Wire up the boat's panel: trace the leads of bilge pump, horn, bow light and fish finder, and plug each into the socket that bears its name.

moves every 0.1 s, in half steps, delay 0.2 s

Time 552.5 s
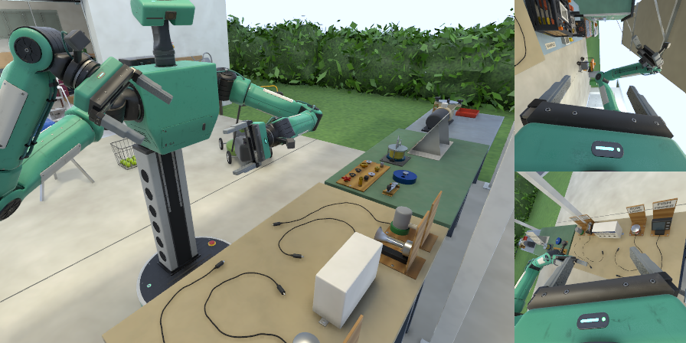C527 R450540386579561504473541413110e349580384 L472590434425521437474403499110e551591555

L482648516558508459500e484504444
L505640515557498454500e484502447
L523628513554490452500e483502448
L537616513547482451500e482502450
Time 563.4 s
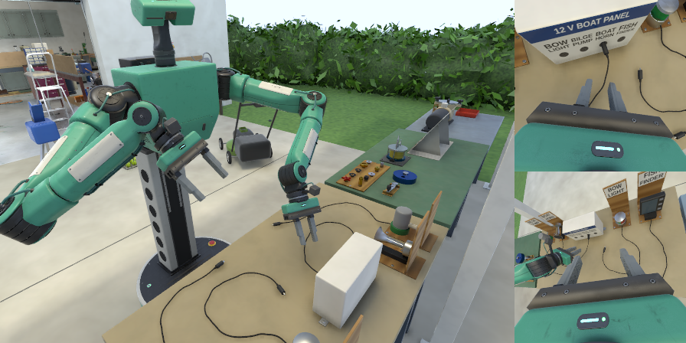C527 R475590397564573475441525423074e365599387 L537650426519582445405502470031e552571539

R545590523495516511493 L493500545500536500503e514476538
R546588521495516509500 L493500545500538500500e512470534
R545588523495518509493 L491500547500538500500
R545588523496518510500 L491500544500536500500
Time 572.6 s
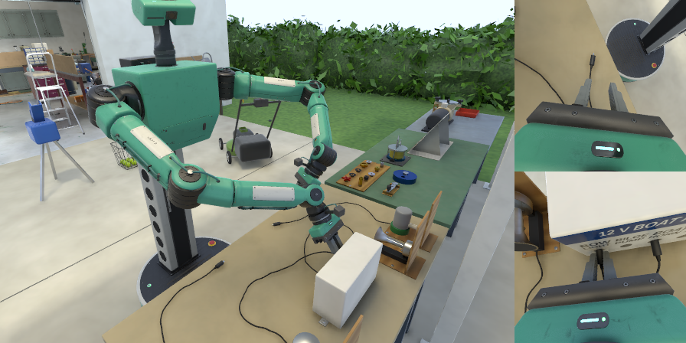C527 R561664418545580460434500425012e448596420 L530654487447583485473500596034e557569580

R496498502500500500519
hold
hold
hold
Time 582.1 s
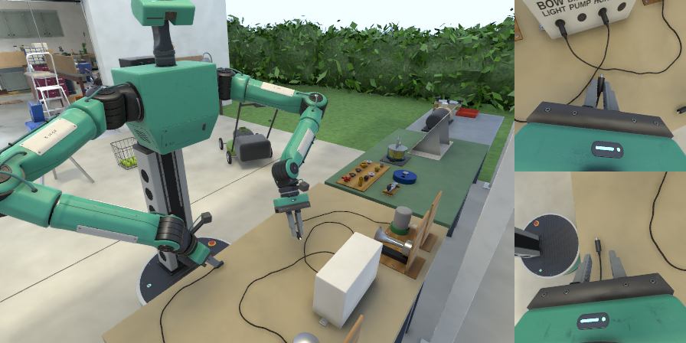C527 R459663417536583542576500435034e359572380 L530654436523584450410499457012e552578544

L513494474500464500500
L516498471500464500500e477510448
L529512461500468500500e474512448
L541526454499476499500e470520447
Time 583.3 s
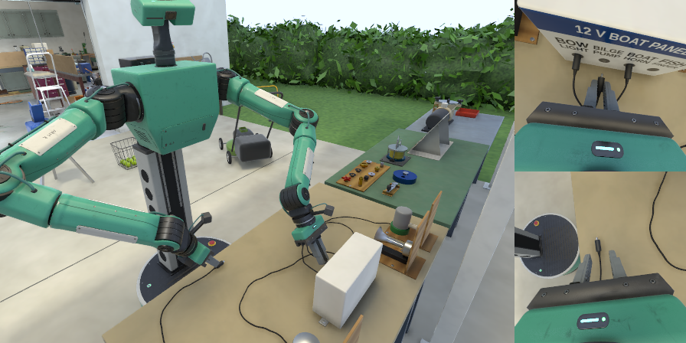C527 R459663417536583542576500435034e359572380 L548662415541584464434500425012e540585522

hold
L500498503
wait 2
L508496497
L514496491500498500500
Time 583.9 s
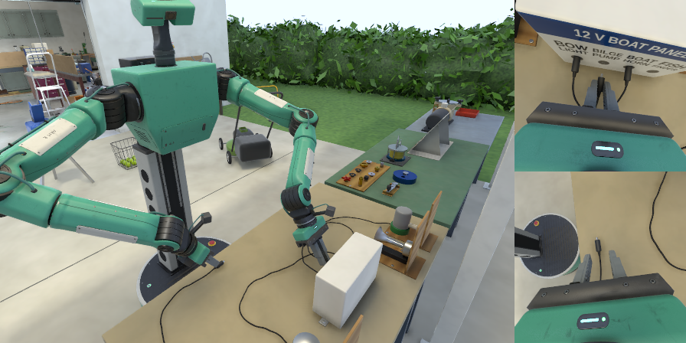C527 R459663417536583542576500435034e359572380 L548662415541584464434500425012e540585522

L514496488
L513498493
L511498494
L510498493
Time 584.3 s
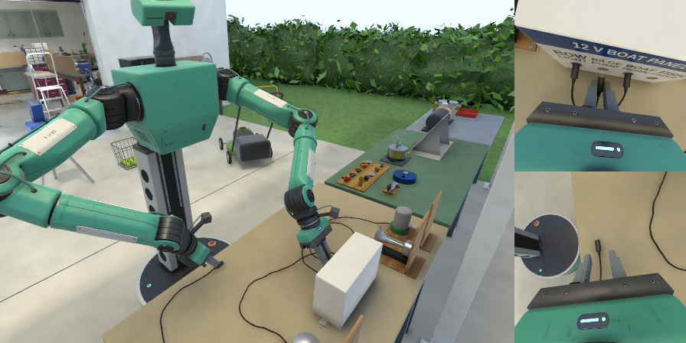C527 R459663417536583542576500435034e359572380 L551661412542584465435500424012e539585520

L511498491499500499500
L515498490497500497500
L521498487496500496500
L519498488
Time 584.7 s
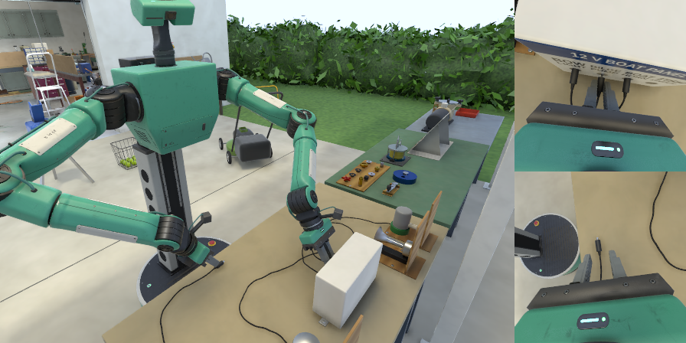C527 R459663417536583542576500435034e359572380 L554661410542583464435500424012e538586518

L518498490
R501500501
hold
hold
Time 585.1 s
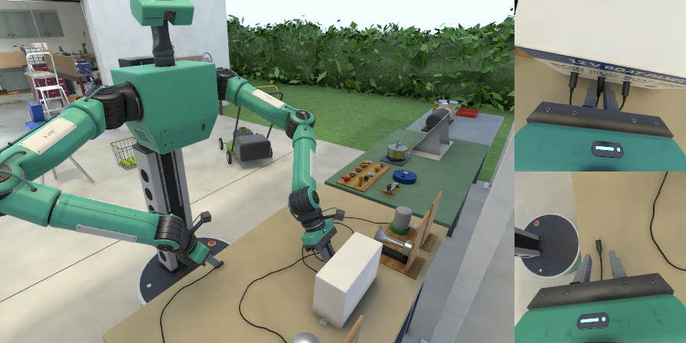C527 R459663417536583542576500435034e359572380 L554661410541584465435500424012e537586517

hold
L510498495
L506498500497500497500
L500498503499500499500
L497498506
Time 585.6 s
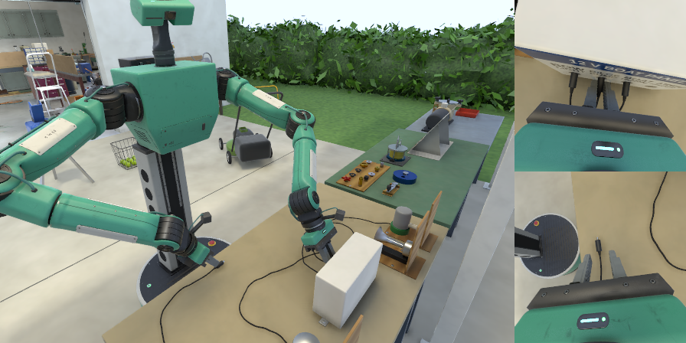C527 R459663417536583542576500435034e360572379 L554661410542584464435500424012e538586518

L496498507
hold
hold
L497498506501500501519
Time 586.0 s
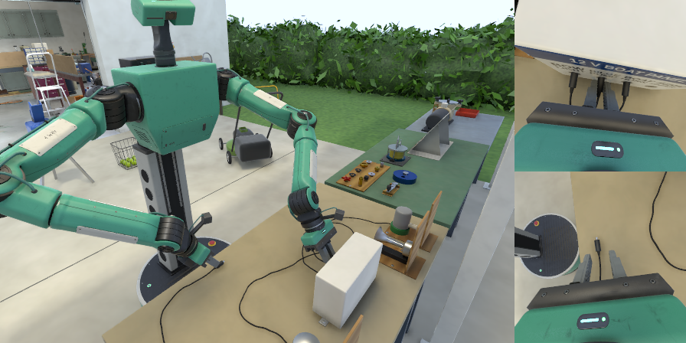C527 R459663417536583542576500435034e359572379 L554661410542583464435500424012e538586518

hold
hold
L499498504
R502504507 L496492504
R505514513 L490482510
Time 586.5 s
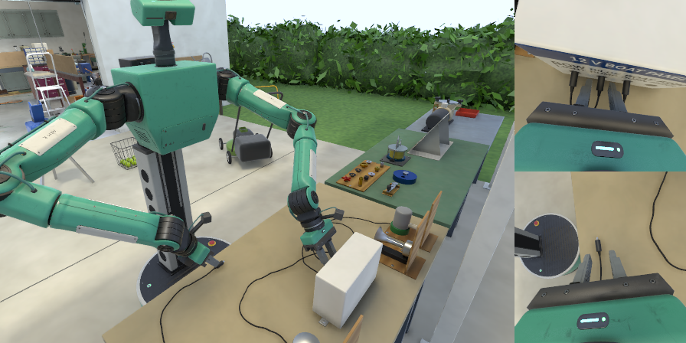C527 R459663417536583542576500435034e359572380 L553661410542583464435500424031e538586519

R508524521 L484466517e514476511
R511534527 L477450525e520470516
R511536527 L473444532
R511528521 L473454538
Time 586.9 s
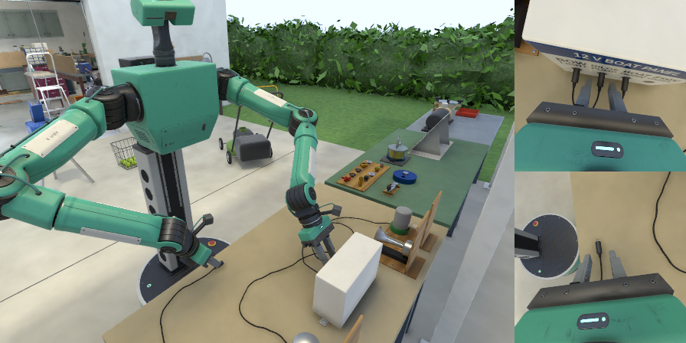C527 R461668420536583542576500435034e363575380 L550655414542583464435500424031e542581522

R509518514500502500500 L478468537
R506510508 L485482530
R502504504 L493492519
hold
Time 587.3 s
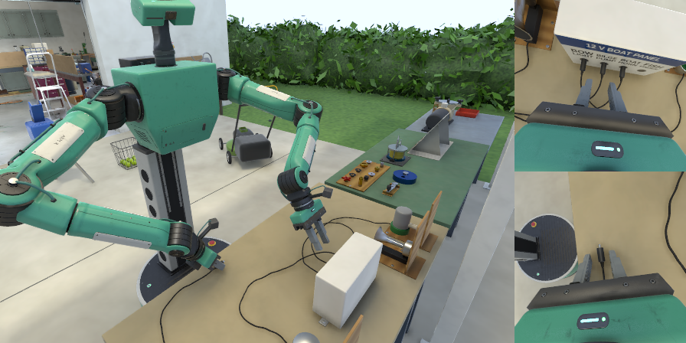C527 R462673423536583542576500435034e367578380 L545648420542583464435500424031e546578528

L499498504
R500498503500500500466
L500498503
hold
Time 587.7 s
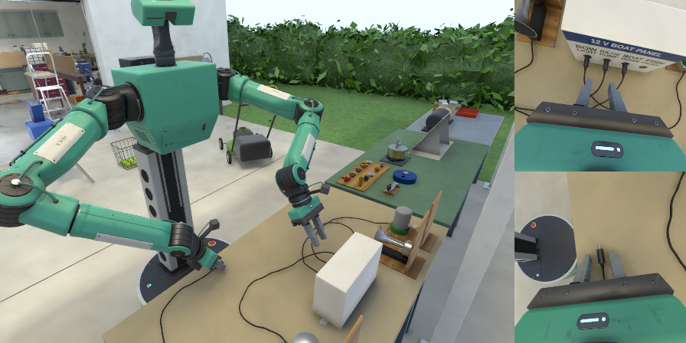C527 R463674423536583542576500434031e367578380 L545647422542583464435500424031e546578528

hold
hold
hold
R507486498499504501500 L499494516
R515470495499512501500 L498490534
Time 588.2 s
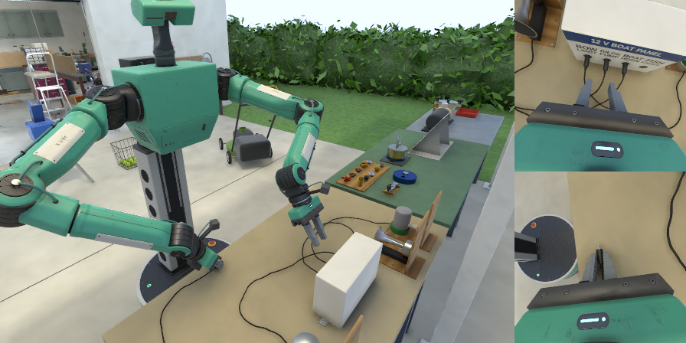C527 R463673423536583542575500434012e367578380 L545647422542584464435500424031e546578528

R527456495500520500500 L499486557
R535450492500526500500 L498484575499498501503
R542454490499530499500 L498482586e527484570
R544464489499534499500 L497480591500500500500
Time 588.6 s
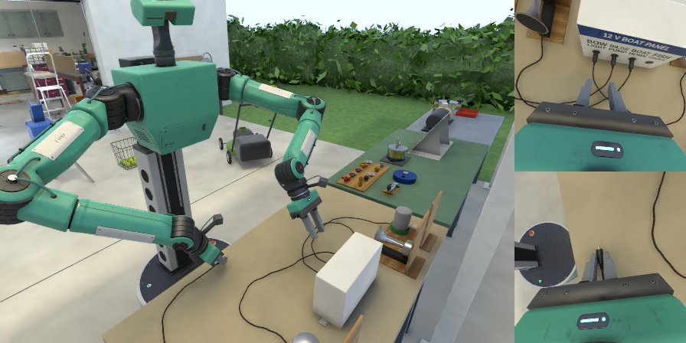C527 R470664421542584535563500423012e368574379 L544645435542583464435500424034e551576538

R544478489501534499500 L496484574
R545486490500536500500e531504499 L496488557
R544492489500536500500e533510500 L498492537
R541492489500536500500 L499496521
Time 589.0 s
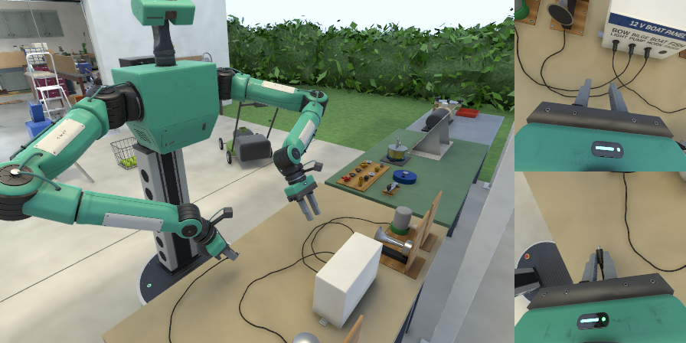C527 R480660418550584522541500409012e372573378 L544641450542583464435500424034e555573553

R541492489500536500500 L499498510
R539490490500538500500
R539490490500538500500
R539490490500536500500
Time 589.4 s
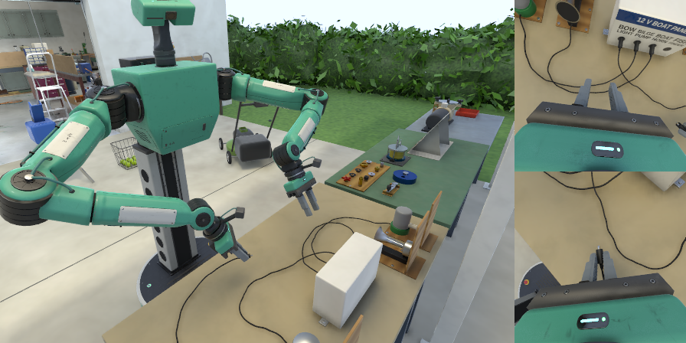C527 R489658415554584508514500401012e378578379 L544641452542583464435500424034e556573555

R539490490501536499500
R538492489499536499500e540522510
R535492489499536499500e543518510
R537490490500536500500
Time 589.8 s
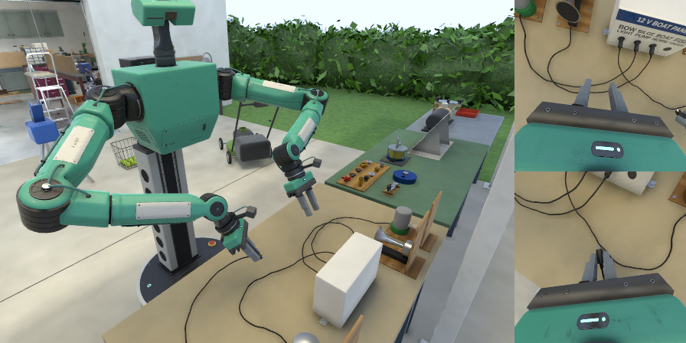C527 R498657413555584493487500401012e385584381 L544641452542583464435500424034e556573555

R537492490500536500500
R538490489500536500500
R538490489500536500500
R539492490500534500500
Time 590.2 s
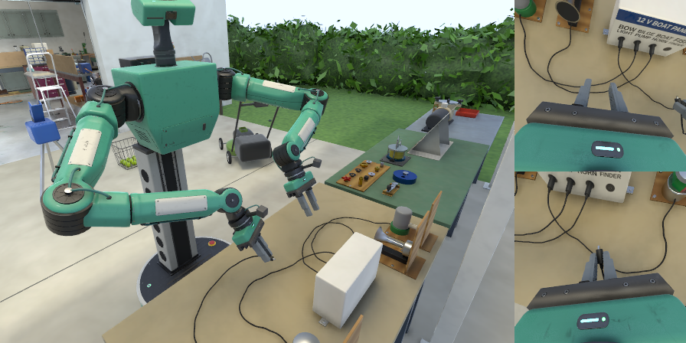C527 R506655410550584478460500408012e395588384 L544641452542583464435500424034e556573555

R542496487500534500500
R545502482500534500500
R552518472500526500500e560510527
R555532462500516500500
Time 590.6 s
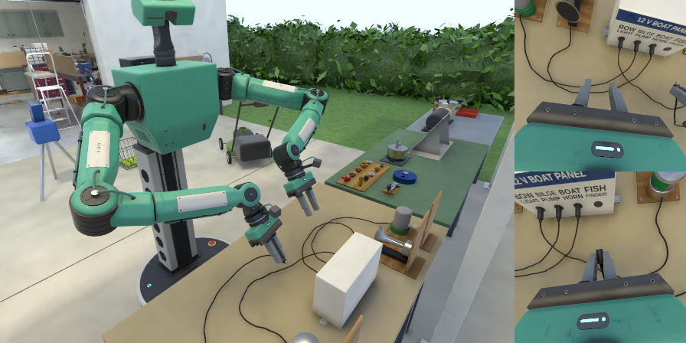C527 R515655407544584467440500420012e407592389 L544641452542583464435500424034e556573555

R551532460
R544528465
R532516472
R521504481499500499500
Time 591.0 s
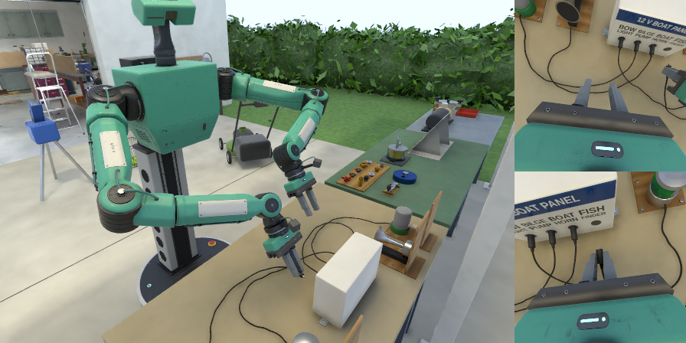C527 R528663397541584464434500425012e417594394 L544641452542583464435500424034e556573555

R511498488
R504496496
R501496499
hold
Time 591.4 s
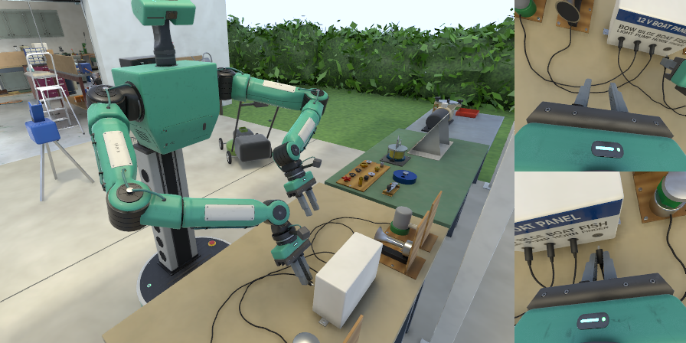C527 R530663395541583464434500425012e419594396 L544641452542583464435500424034e556573555

hold
R499498501
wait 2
R505500494
R512504487
R514502485
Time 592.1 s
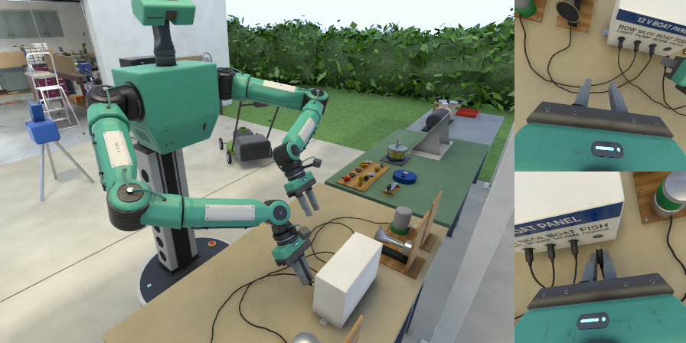C527 R531663394541583464434500425012e420594396 L544641452542583464435500424034e556573555

R511498488
R512496490499500499500
R514498488
R517498485497498497500
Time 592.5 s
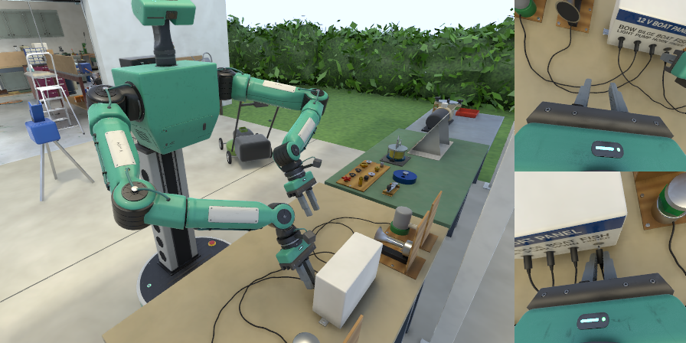C527 R534664392541583464434500425012e423594397 L544641452542583464435500424034e556573555

R521498481497498494500
R517498485
hold
R514498488
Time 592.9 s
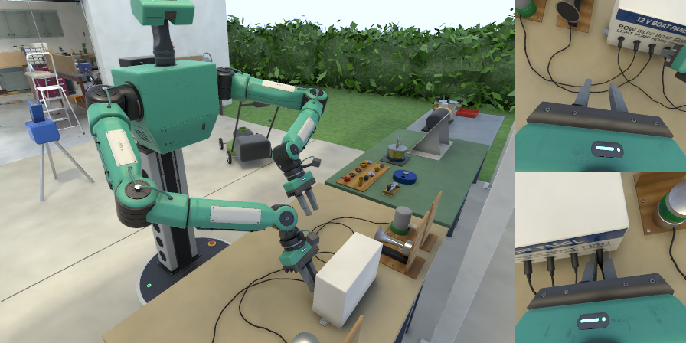C527 R535664390542583464435500424012e424594398 L543641452542583464435500424034e555573555

hold
hold
R510498493498500496500
R503498497
R500498500499500499500
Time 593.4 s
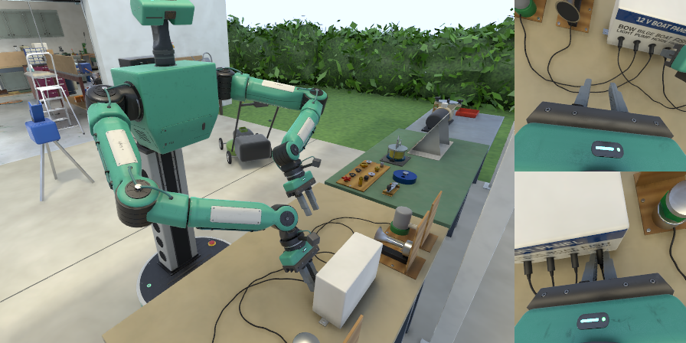C527 R535664390541583464434500425012e424594398 L544641452542583464435500424034e556573555

R497498503
R499498504
hold
hold
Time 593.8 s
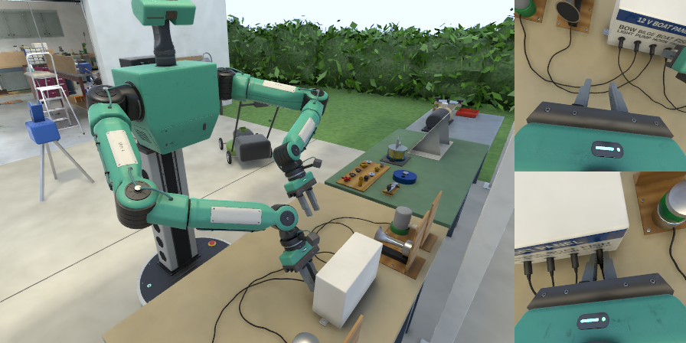C527 R535664390542583463434499425012e423594398 L544641452542583464435500424034e556573555

hold
R497498503500500500519
hold
R497498503
hold
R494492503
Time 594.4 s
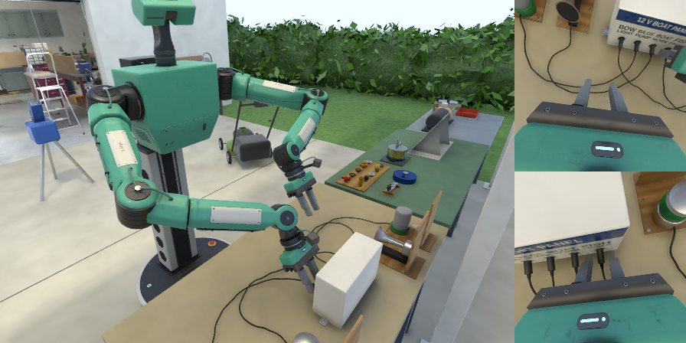C527 R535664391541583463434499425031e423594398 L544641452542583464435500424034e556573555

R489480509
R481462515e485482483
R468446522e479474475
R451440520
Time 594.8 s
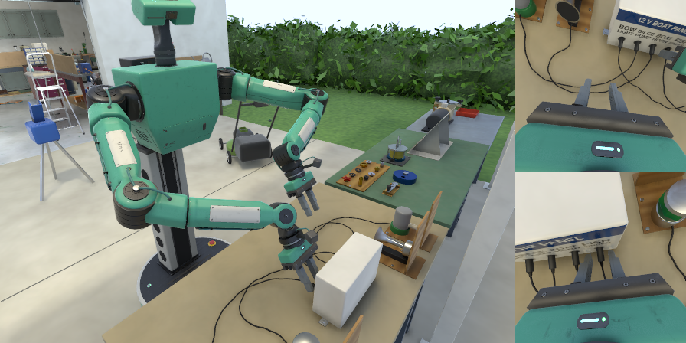C527 R534661392542583463434500425031e421592396 L544641452542583464435500424034e556573555

R432446513
R418456502
R409466497
R412472494
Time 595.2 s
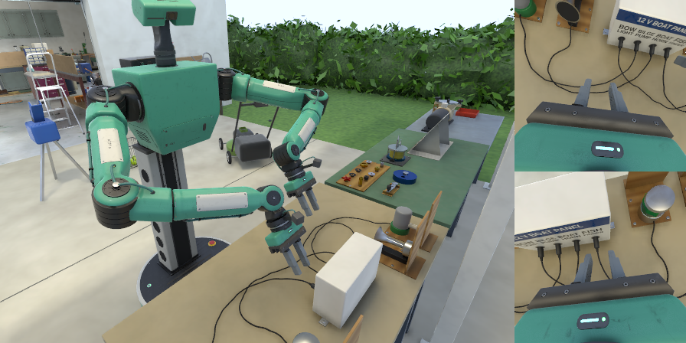C527 R522649395542583463434500425031e409587388 L544641452542583464435500424034e556573555

R425478495
R443484496
R463488498
R479492499
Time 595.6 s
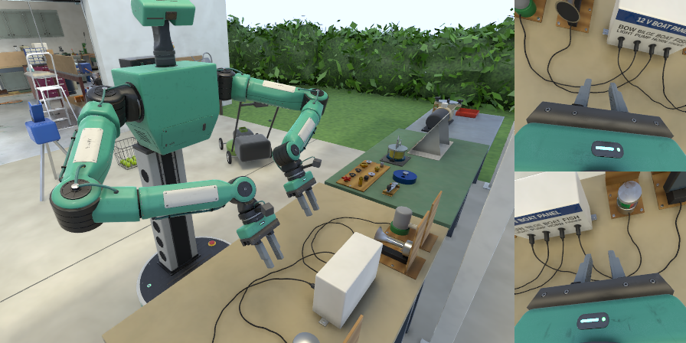C527 R503643394542583463434500425031e394585383 L544641452542583464435500424034e556573555

hold
hold
hold
hold
